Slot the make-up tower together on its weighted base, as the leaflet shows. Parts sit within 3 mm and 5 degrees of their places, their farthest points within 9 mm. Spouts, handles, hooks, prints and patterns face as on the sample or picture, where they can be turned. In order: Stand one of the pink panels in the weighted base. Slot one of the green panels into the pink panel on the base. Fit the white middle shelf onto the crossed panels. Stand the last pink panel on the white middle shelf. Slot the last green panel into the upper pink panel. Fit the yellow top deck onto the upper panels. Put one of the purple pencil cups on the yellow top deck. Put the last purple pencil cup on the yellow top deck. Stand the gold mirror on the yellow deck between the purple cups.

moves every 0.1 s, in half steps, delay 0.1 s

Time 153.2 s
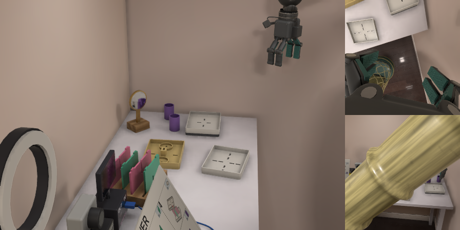C524 R597616630500600500568500574112e710521611

hold
B501500505
B505500517
R497500500 B509500534
R492502499 B513501549
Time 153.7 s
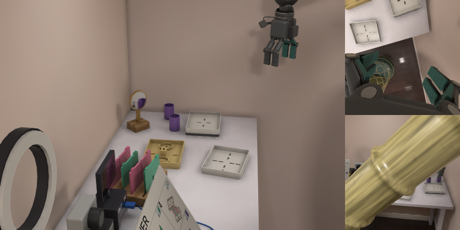C524 R590616628500600500565500576112e706521612

B516501559
R495500496 B517501564
B518501566
B517501562
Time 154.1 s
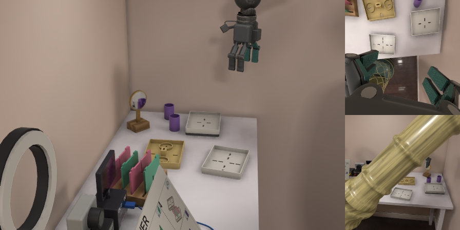C524 R560616617500600500552500585112e674521620

B515501556
B512501543
B508500527
R504498501
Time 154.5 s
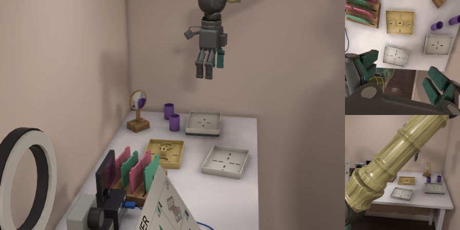C524 R530616600501600500537500593112e643521622

R508498504
hold
hold
hold
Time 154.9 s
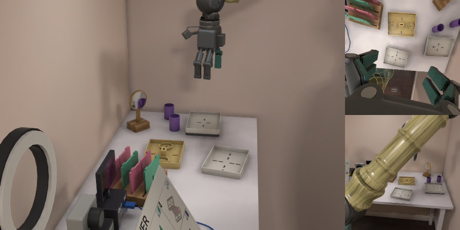C524 R528616599500600500536500593112e640521622

R499498498
hold
hold
hold
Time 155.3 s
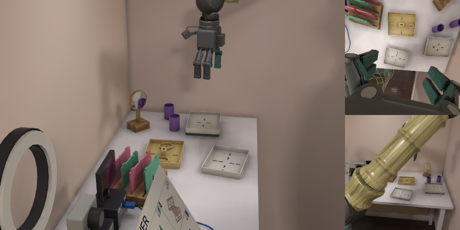C524 R528616599500600500536500593112e640521622

R493492492500500500460
R484486482500504500460
R466496465500512500460
R450514449500522500460e437482461
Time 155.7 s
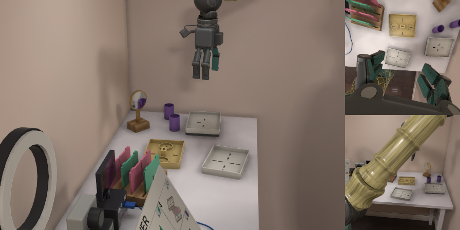C524 R525614596500600500538500592078e639520621

R436530438500540500460e418480448
R433538435500556500465e410478436
R433544433500564500500e407478427
R434546433501566502500e410484422
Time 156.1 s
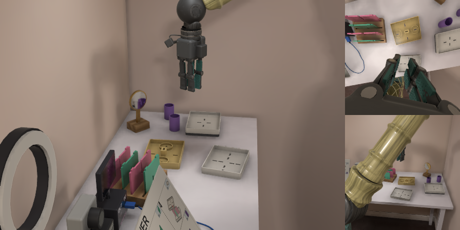C524 R512621583501600500566499575022e622515609

R435548435501568502500e411488419
R436550437501568502500e413494419
R434550439501566502500
R436552438499566503500
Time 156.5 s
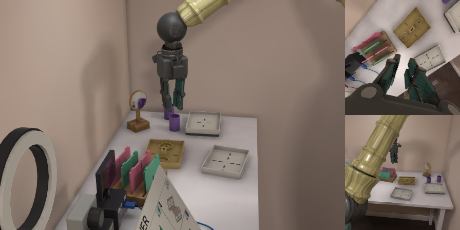C524 R498633568501600500594499533022e601513591

R436552438499568503500
R439556440501566502500e420520414
R444556442501556502500e428528426
R451556451501544502500
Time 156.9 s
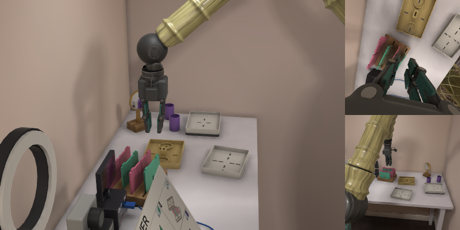C524 R486643557501600500600499490022e583516572

R461550464501528502500
R473544473499516503500
R486534488
R494524496
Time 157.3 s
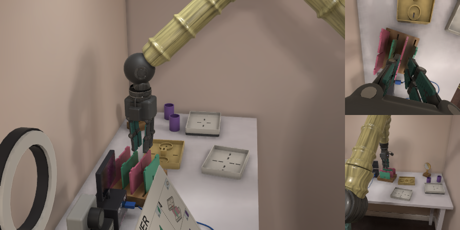C524 R476655547501600500594500466022e571522561

R499516498500500500500
R499510498
R500504500
hold
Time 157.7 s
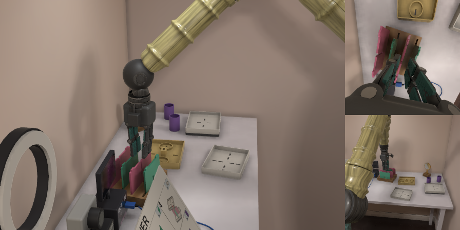C524 R476659547501600500594499466022e569525560

hold
hold
R499510496
R499522496
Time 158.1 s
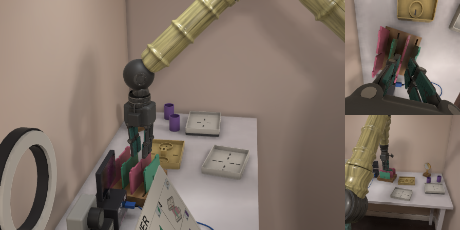C524 R476659547500600500594500466022e569525560

R497532497e486518502
R497538499e483522505
R500538500e484520501
R502534499e485518500
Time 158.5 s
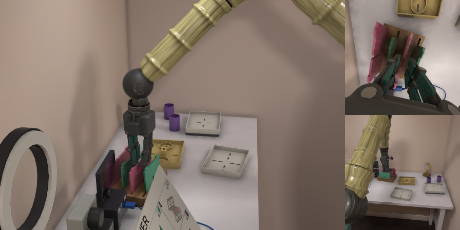C524 R476666547501600500594499466022e566528561

R501526497
R500518500500500500478
R500510500
hold
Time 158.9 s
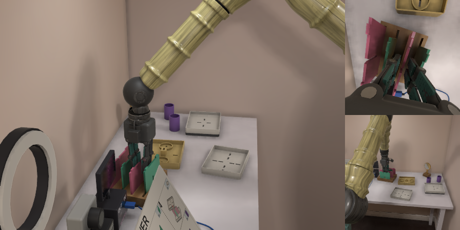C524 R476671547501600500594499466014e564531561

hold
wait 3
R500488500
R500472500
R500458500
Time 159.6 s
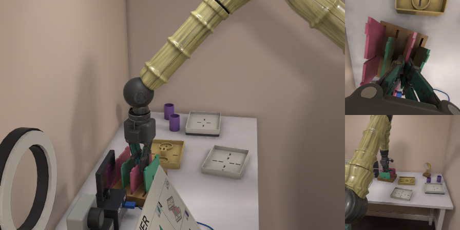C524 R476671547501600500594499466004e564531560

R503448501
R505436509e531468511
R511428522e540464521
R523428545500498500500e548462533
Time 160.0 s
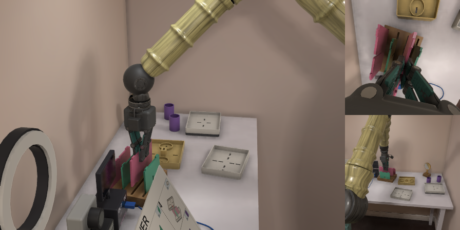C524 R476660547500600500594500466004e569525561

R531434566500496500500e554462544
R539448582500496500500e555470554
R543464589499496498500e552480557
R544478591499496498500e550486558
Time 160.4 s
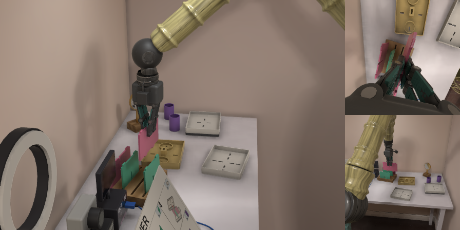C524 R481647558500600500595500468004e580517570

R544486593502494499500e548490558
R545492595502494499500e546496559
R545498595500494500500e544500557
R545500595500494500500e545502557
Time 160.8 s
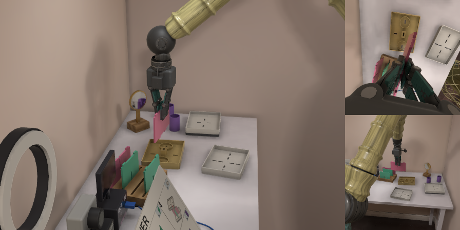C524 R492642581500600500596500472004e591515584

R546500597e545504555
R546500597502496499500e545508555
R545502595502494499500
R544502593500494500500
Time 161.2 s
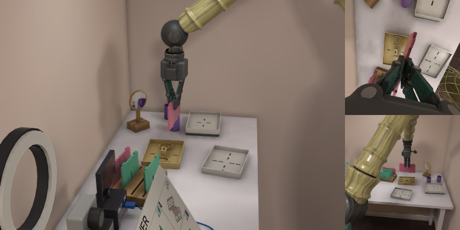C524 R502642603500600500597500476004e602516597

R544502593500494500500e546514552
R545502595502494499500e546518552
R545504595502494499500e543518549
R545510595500496500500e541520548
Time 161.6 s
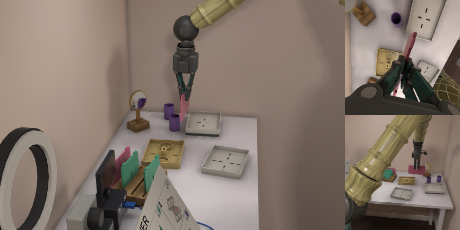C524 R512643624500600500598500481004e612519608

R544514593500496500500e538524547
R544522593502494499500e533530544
R541530588e528532541
R534542575502498499500
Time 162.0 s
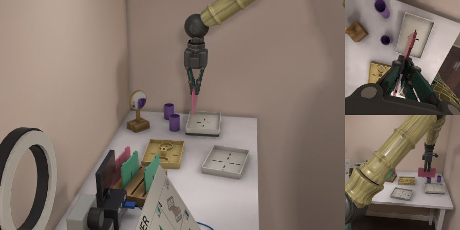C524 R522646645500600500599500485004e621525619

R528548560500498500500
R518550538
R511548522
R505536509502500499500e491518511
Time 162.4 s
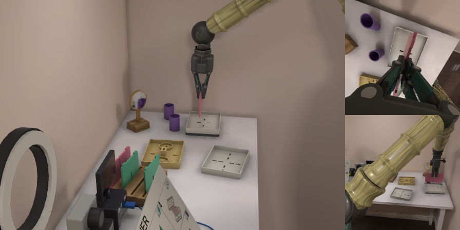C524 R528657659500600499599500486004e623532626

R500522500e494514508
R499514498
R499508498
hold
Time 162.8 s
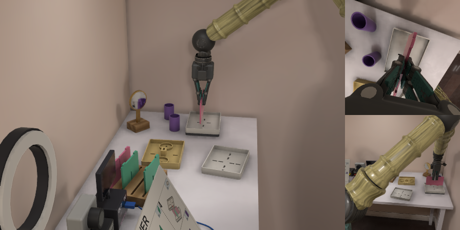C524 R529663660500600500599500486004e622535628

hold
hold
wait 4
R508502498
R511508496500498500500
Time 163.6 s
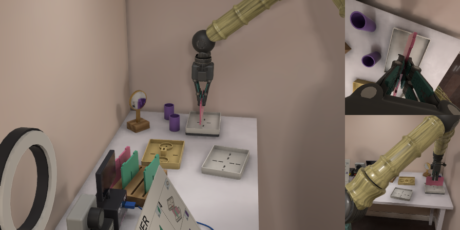C524 R529664660500600500599500486004e622536628

R510510497
R506508498
R504508499
R502510499
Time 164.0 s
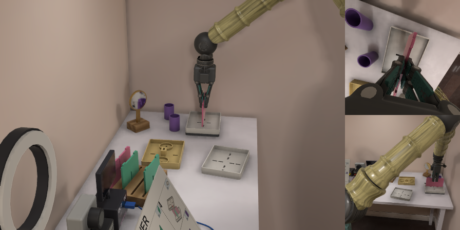C524 R530666660500600500599500487004e622536628

R499512498
R499510498
R499510498
R501510497
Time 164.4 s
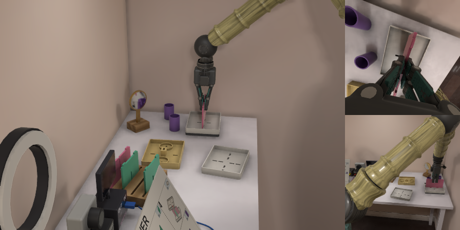C524 R531669660500600500599500487004e621537629

R499514498
R499514498
hold
R501514497
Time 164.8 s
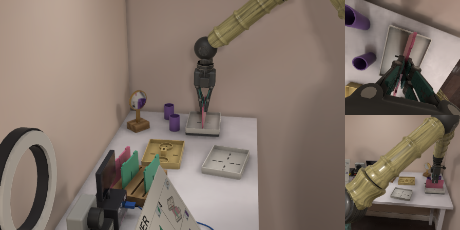C524 R531670660500600500599500487004e620537629

hold
hold
R499506498
R499502498500500500516
hold
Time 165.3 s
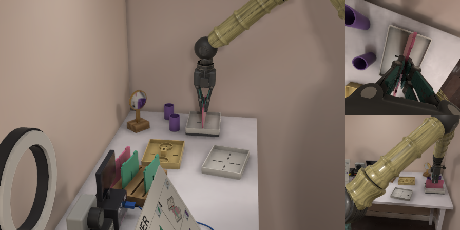C524 R531670660500600500599500487004e620537629

hold
hold
R502494499
R502484499e511496503
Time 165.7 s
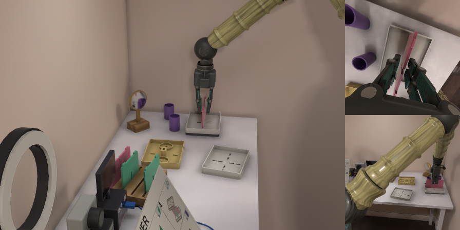C524 R531670660500600500599500487022e620537629

R499470498e515492501
R499454498
R498444494
R490444474
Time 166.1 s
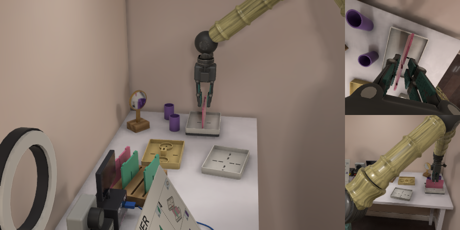C524 R531663660500600500599500487022e623535628

R482452449
R470464426500502500500e485468467
R463474409499504498500e473472462
R461484405499504498500e463472457
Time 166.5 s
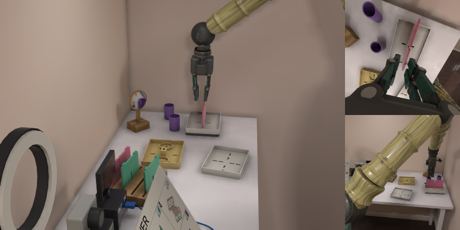C524 R526654647500600500599500486022e623528622

R461488403500506500500e460472454
R460492400500506500500e459474452
R461494399498506501500e457478451
R460494401498506501500e457480451
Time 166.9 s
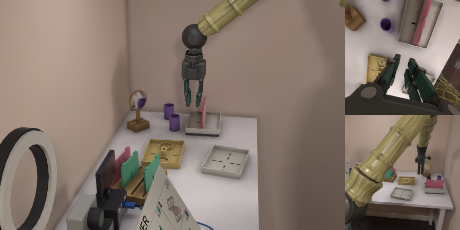C524 R517652626500600500598500482022e614522612

R463496403500506500500e457482451
R461496403500506500500e456486449
R461498403498506501500e456488447
R460498401498506501500e457488444
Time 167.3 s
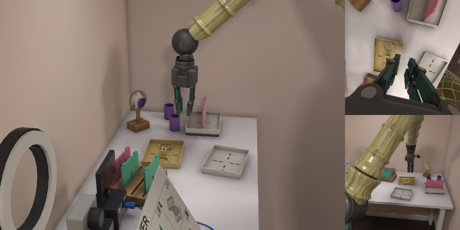C524 R509651604500600500597500477022e604517600

R462496401500506500500e456490443
R460496401500506500500e458492442
R460496401498506501500e458494442
R461498403498506501500e460496439
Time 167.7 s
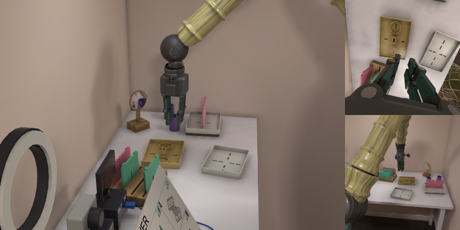C524 R500650583501600500596499473022e594515587

R461500403500506500500e460500439
R460504401500506500500e460504439
R461506403501506502500e460506439
R465510410
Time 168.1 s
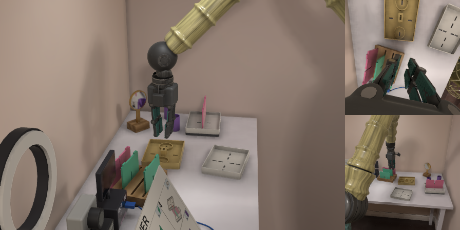C524 R492650564501600500595499469022e585515573

R468512420498502501500
R474518439498502501500
R482524455
R490524474
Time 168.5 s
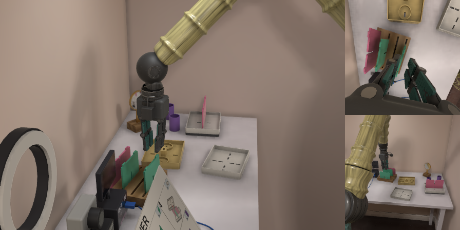C524 R485654545501600500594500466022e576517561

R497518490e487512500
R499514498e494508506
R501510502e495506504
R500506500e498502501
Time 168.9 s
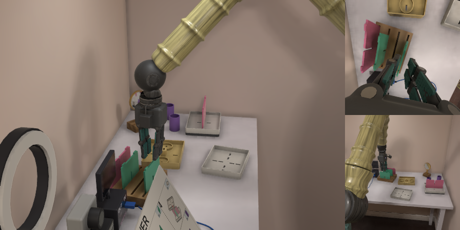C524 R484658543500600500594500466022e573520559

hold
hold
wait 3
R501500502
hold
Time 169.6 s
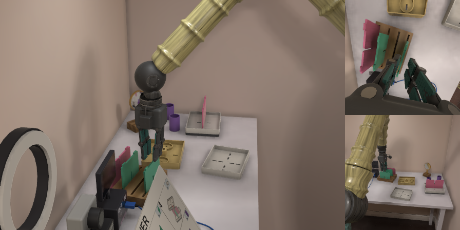C524 R484659543500600500594500466022e573520559

hold
hold
R501510497
R502522499
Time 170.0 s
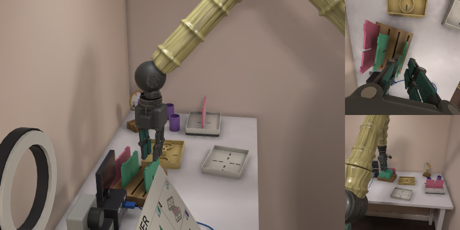C524 R484659543500600500594500466022e573520560

R500532500
R498536501
R500538500
R499534498e484520503
